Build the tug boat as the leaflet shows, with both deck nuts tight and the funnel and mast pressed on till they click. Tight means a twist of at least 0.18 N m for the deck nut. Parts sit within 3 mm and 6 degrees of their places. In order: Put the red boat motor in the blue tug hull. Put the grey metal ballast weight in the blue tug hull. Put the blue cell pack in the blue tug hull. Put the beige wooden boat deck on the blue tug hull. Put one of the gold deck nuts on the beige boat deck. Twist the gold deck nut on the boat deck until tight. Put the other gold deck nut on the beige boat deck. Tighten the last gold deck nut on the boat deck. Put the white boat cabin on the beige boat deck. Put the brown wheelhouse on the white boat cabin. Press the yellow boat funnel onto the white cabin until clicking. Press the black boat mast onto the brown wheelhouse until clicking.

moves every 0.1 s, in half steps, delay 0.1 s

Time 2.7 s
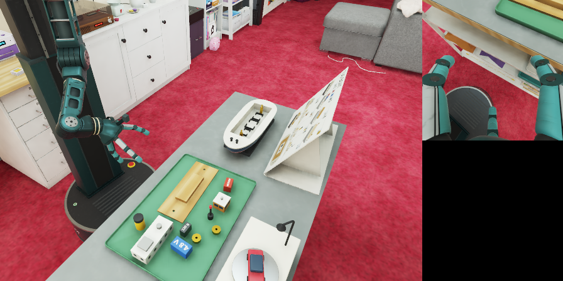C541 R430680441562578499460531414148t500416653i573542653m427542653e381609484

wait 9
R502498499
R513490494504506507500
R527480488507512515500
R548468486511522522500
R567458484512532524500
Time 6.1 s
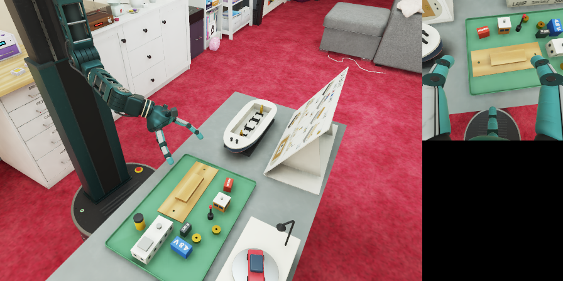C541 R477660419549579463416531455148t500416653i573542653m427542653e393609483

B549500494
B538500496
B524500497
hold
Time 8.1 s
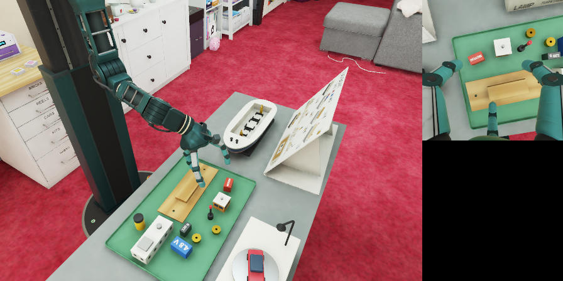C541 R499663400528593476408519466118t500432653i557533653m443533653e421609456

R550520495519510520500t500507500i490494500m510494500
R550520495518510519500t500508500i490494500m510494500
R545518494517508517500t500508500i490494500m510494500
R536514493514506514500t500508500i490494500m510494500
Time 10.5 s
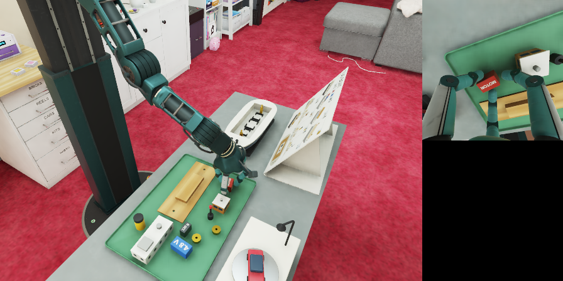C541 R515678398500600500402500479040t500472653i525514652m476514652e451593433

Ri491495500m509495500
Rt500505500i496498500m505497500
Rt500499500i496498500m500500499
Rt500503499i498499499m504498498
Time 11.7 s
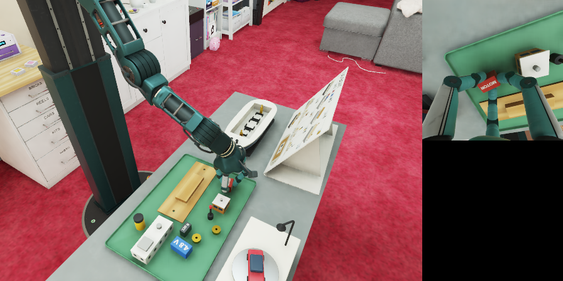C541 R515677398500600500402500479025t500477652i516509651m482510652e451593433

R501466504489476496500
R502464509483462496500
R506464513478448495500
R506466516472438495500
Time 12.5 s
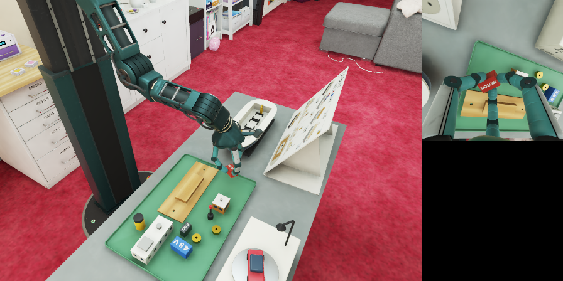C541 R518663403517595473441487421024t500477652i515509651m482510652e445600442

R515476534467432501500i494496497m510493495
R517478536468432503500i494496497
R518480537467430504500i494496497
R520482540467430504500
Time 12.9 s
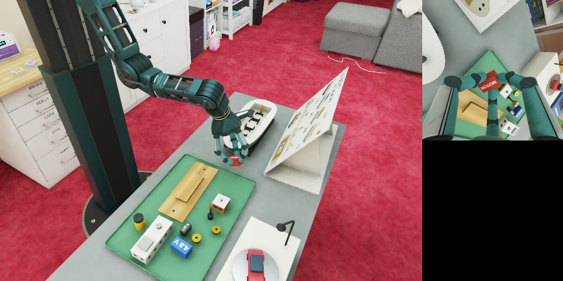C541 R522658410533587463487465407024t500478652i515509651m483510652e443602447

R520486543468430503500
R521488545468430503500
R523490546467430504500
R521492547468432506500
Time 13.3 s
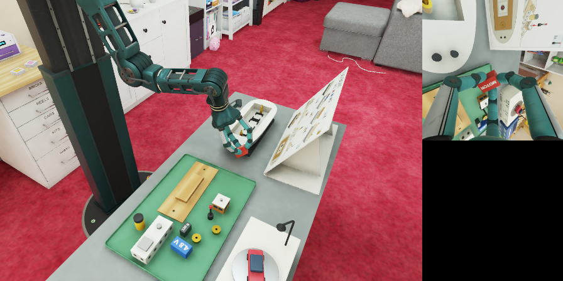C541 R527655419550579464533444424024t500478652i515509651m483510652e443603452

R521494550470432504500
R521496550468430503500
R519498552467430504500
R518498553467430504500t500509496i494495497m510493495
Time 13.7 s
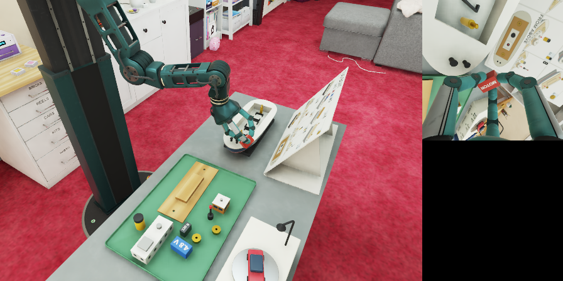C541 R532653430564573476565432465024t500478652i515509651m483510652e443603456

R518498556468430503500i494495497m510493495
R518500556467430504500i495495497m510493495
R516500554467432504500
R516500554467430504500
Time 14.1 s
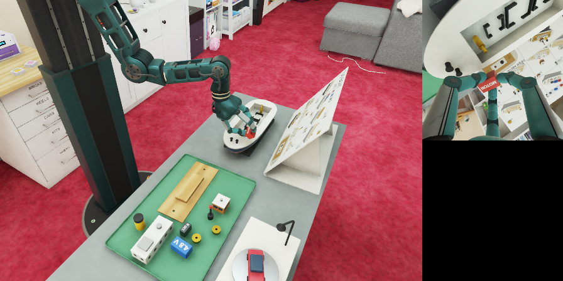C541 R536653443570571493571432518024t500478652i515509651m482510652e443604460

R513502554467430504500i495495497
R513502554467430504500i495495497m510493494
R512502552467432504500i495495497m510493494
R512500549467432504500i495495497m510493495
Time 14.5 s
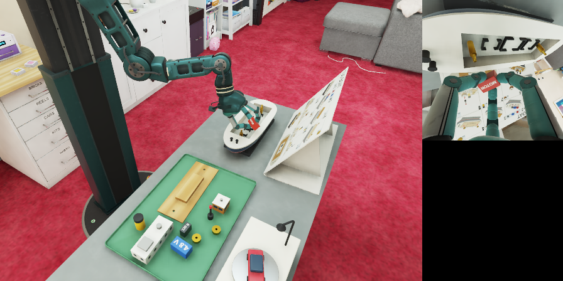C541 R539654454566574511551445566024t500478652i515509651m483510652e444604463

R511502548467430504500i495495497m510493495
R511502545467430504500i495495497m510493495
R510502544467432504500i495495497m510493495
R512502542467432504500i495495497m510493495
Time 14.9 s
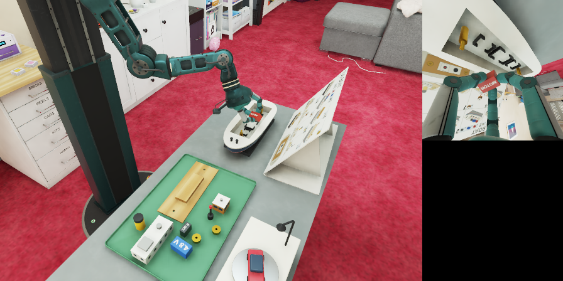C541 R541654465554581523510466594024t500478652i515509651m482510652e445603466

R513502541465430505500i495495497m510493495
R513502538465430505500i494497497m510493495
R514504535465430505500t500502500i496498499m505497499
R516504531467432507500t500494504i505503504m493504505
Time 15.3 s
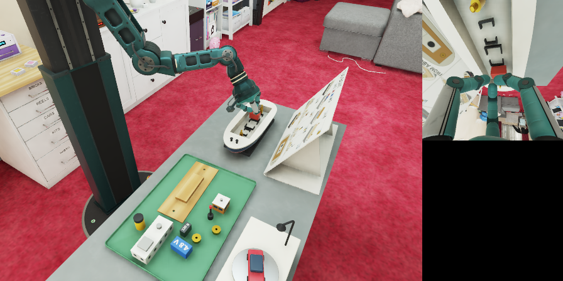C541 R543655473537589526462490592006t500486648i509505648m492505647e449601468

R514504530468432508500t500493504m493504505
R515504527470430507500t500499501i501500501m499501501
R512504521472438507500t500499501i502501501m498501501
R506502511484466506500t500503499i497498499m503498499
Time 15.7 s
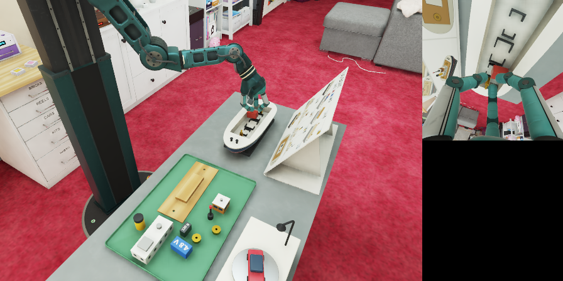C541 R546657479520596518422505562015t500482652i513507651m488507651e455598471

Rt500505498i494496497m506497497
Rt500501501i503501501m497502501
R500500500498500501500t500496502i507504502m492504502
R500502503496498508500t500489502i513508503m486508503
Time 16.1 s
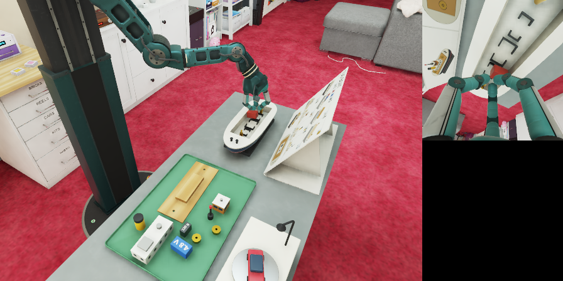C541 R547657480517597515416506554011t500484652i511506651m489506651e457597471

R502504506493496514500t500486500i514508501m486508501
R505508509488492520500
R503510510486492524500
R502508509488492523500
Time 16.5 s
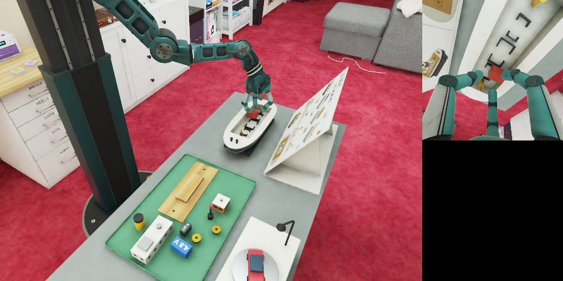C541 R547658481505599509414499550043t500470652i525515652m475515652e463593473

R501506507490494519500
R501502504495496512500
hold
R499500498
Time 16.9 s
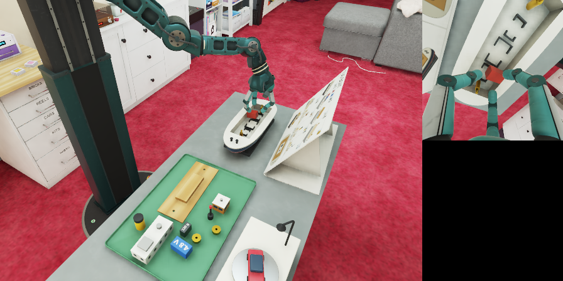C541 R547659483493600504412492547045t500469652i527515652m473515652e473584477

hold
R499504498t500502500i498499500m502499500
R499516498497504497500i496498499m504498499
R497530500496506495500i498499500m501499500
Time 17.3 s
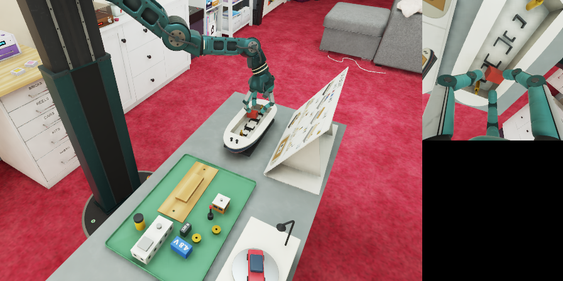C541 R547660482493600504412492548044t500470652i526515652m474515652e473584476

R498534501t500502499i497498499m503498499
R500528500t500500501i501500500m499500500
R502516499
R500506500t500499501i501501501m499501501
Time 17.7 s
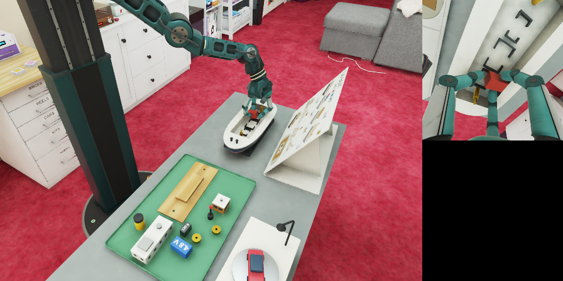C541 R546666482495600502413494550040t500471652i524514652m476514652e475582478

R500500500500502500500
hold
R500498500
hold
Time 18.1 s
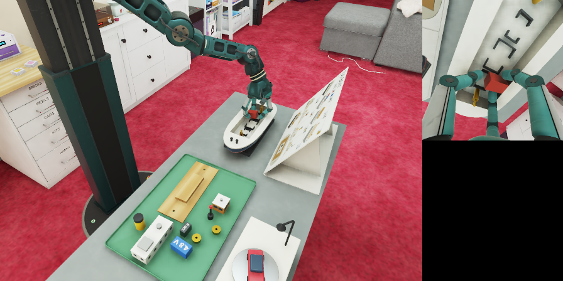C541 R546667482495600502414494550042t500471653i525514653m475514653e475581478

hold
Rt500504500i497498500m503498500
Rt500510500i492496500m508496500
Rt500502499i498499499m502499499
Rt500506498i493496498m507496498
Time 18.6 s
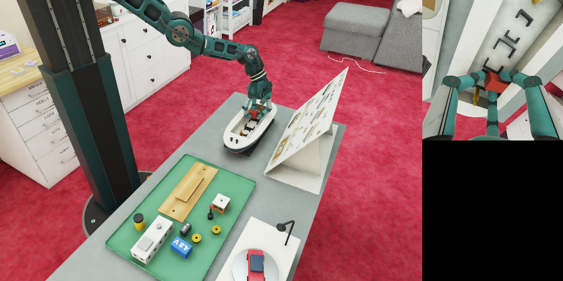C541 R546666482495600502414494550031t500477653i521512653m479512653e475581478

Rt500505500i496498500m504498500
Rt500504500
Rt500503500i502501500m498501500
Rt500501499i496498498m504498498
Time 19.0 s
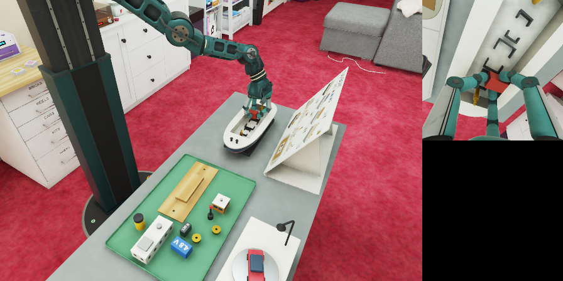C541 R546666482495600502414494550027t500480653i519511653m481511653e475581478

Rt500504498i491495496m509495496
Rt500507497i487493494m513493494
hold
Rm511494495
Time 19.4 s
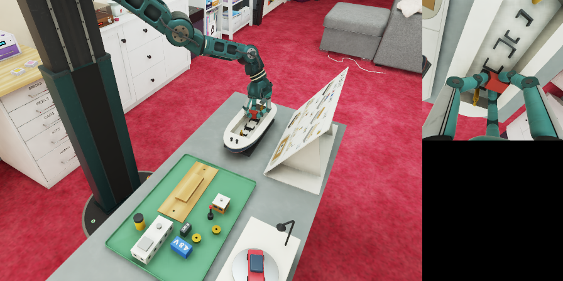C541 R546667482495600502414494550024t500482652i518511652m482511652e475581478

Ri489494495
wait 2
R502488499
R502474499
R500464500499500498500
R496458498499500496500
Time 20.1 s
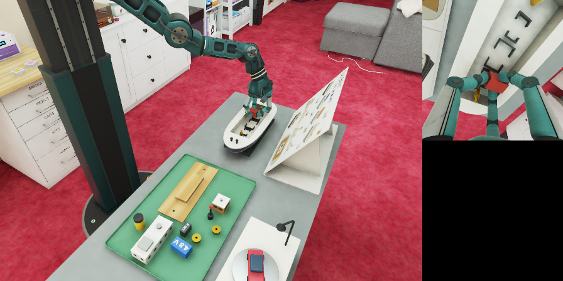C541 R547664482495600502414494550024t500482652i518511652m482511652e474583477

R488458495498500488500
R475464489498502478500
R459476485494504468500
R447484479491506458500
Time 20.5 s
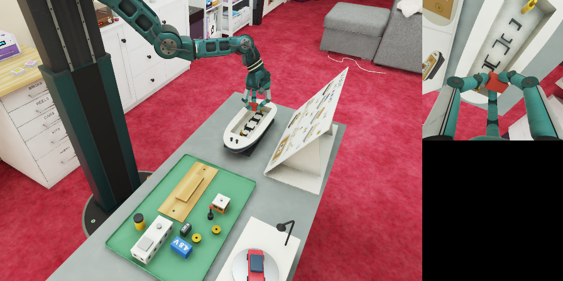C541 R545656481504600501414503551024t500482652i518511652m482511652e463592476

R439492473488508451500
R438496466483510449500
R436498457482510453500
R434498448481512458500i488495495m512495495
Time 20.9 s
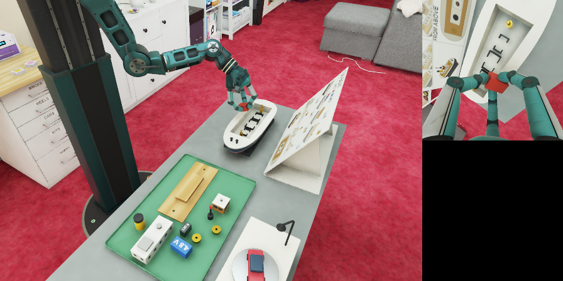C541 R533653475536593491423535554024t500482652i518511652m482511652e436606471

R429496439483514473500i488495495m512495495
R427496434484518484500i488495495m512495495
R427496431485520494500i488495495m512495495
R428498435480522498500i488495495m512495495
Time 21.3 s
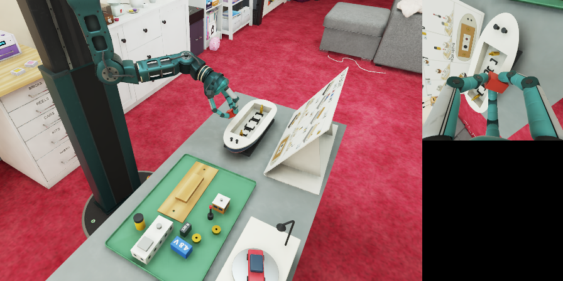C541 R519651462553581475439557555024t500482652i518511652m482511652e415609466

R435498447474524493500i488495495m512495495
R442500462467524486500i488495495m512495495
R454502476461522481500i488495495m512495495
R466502487457520476500i488495495m512495495
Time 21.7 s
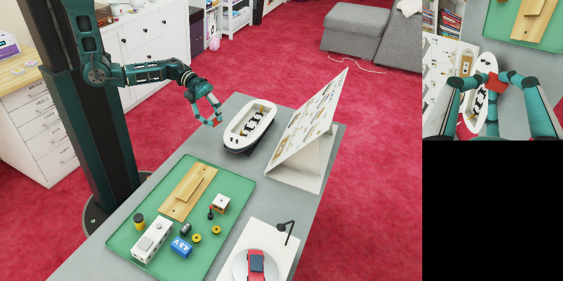C541 R505650450552571453452570553024t500482652i518511652m482511652e406609462

R476502494456516472500i488495495m512495495
R482502497461512472500i488495495m512495495
R487502500468510477500i488495495m512496495
R490502500476508484500i488495495m512496495
